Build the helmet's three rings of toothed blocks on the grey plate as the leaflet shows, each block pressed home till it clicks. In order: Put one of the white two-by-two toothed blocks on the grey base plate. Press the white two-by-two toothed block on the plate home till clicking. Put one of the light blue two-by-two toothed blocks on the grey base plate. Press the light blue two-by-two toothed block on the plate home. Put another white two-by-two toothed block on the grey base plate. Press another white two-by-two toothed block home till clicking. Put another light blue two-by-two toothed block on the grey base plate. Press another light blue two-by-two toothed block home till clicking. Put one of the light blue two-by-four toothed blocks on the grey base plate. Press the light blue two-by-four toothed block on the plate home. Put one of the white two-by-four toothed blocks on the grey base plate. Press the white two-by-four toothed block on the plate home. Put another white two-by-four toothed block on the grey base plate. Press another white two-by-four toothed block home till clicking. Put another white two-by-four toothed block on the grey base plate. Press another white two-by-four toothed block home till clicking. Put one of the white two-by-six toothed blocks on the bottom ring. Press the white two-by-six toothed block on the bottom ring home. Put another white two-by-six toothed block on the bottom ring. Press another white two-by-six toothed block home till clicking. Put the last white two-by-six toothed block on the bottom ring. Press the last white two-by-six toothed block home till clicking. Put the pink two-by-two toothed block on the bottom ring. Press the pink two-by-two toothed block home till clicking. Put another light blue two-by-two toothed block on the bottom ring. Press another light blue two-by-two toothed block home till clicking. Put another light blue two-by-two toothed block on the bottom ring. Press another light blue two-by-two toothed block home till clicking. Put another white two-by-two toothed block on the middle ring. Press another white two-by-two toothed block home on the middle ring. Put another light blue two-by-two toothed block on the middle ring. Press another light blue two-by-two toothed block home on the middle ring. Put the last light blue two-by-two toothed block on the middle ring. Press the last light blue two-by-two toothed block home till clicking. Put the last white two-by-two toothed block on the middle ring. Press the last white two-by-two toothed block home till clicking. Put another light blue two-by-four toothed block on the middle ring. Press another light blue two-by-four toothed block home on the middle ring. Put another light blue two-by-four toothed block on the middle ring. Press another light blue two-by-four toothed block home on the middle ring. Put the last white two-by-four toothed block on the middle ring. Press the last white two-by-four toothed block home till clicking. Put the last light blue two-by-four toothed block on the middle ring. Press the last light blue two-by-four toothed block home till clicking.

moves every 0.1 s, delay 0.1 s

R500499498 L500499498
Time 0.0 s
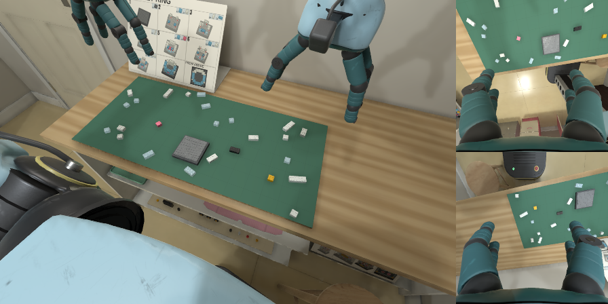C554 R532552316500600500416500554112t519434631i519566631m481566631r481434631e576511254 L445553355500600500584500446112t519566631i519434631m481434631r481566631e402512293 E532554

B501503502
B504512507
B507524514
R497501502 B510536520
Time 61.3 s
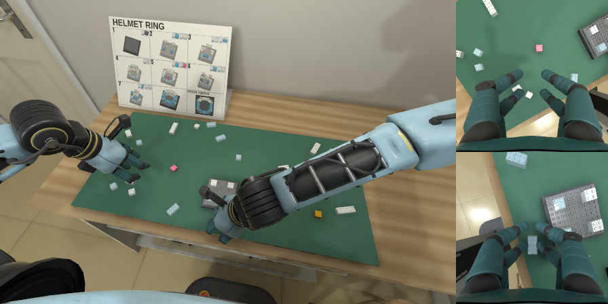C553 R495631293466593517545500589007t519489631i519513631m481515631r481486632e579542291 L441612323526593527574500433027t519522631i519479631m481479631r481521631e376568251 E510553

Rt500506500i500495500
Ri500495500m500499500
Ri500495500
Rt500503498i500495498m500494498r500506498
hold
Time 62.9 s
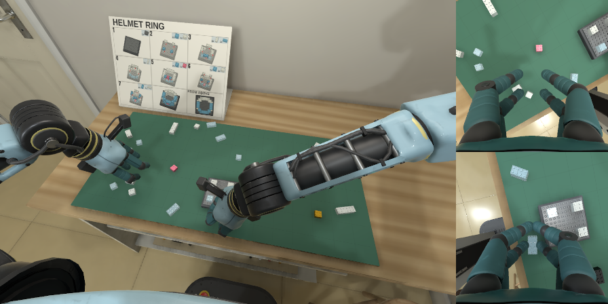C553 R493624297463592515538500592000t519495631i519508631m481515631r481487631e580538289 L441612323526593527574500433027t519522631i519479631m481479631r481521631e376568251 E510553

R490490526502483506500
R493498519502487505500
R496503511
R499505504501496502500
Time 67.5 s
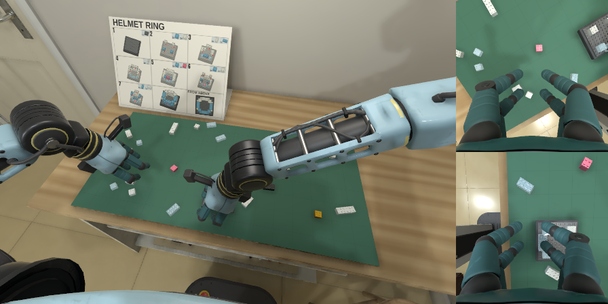C553 R488624300463593507519500598028t519478631i519522631m481522631r481478631e575536290 L441612323526593527574500433027t519522631i519479631m481479631r481521631e376568251 E510553

R500514501
R500516501
hold
R500513499
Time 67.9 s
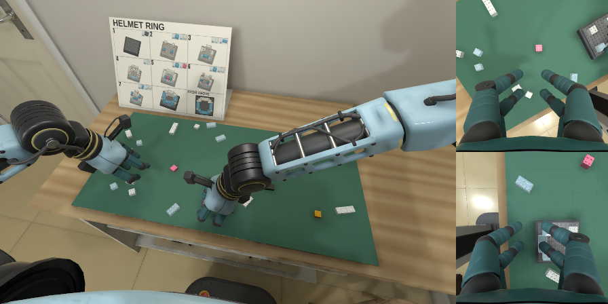C553 R488626301464593509520499598028t519478631i519522631m481518628r481478631e574537292 L441612323526593528574500433027t519522631i519479631m481479631r481521631e376568252 E510553

Rm500505505e498505501
Rm500507506
Rm500508507
Rm500510508
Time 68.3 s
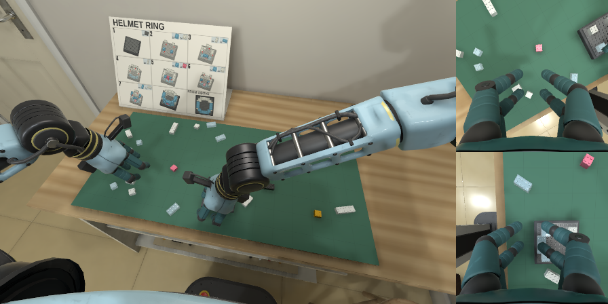C553 R488626302465593509519497598028t519478631i519522631m481517627r481478631e573536292 L441612323526593528574500433027t519522631i519479631m481479631r481521631e376568252 E510553

R500512497m500511508
R500513497m500512507
Rm500512507
Rm500513507
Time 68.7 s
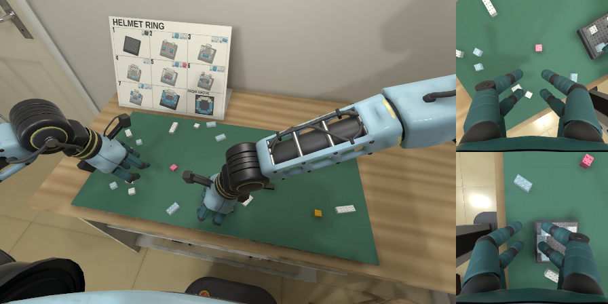C553 R488625302465593510519497598028t519478631i519522631m481517629r481478631e573536292 L441611323526593528574500433027t519522631i519479631m481479631r481521631e375568252 E510553

Rm500514507
Rm500515506
Rm500516506
hold
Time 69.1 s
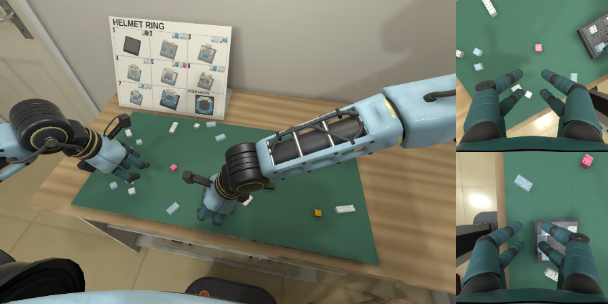C553 R488625302465593510520497598028t519478631i519522631m481518631r481478631e573535292 L441611323526593528574500433027t519522631i519479631m481479631r481521631e375568253 E510553

Rm500517505
R500510499m500518505
R500502499
R506492503497503503500m500518505
R517481510498509503500m500518504
R534475520499517502500e534485486
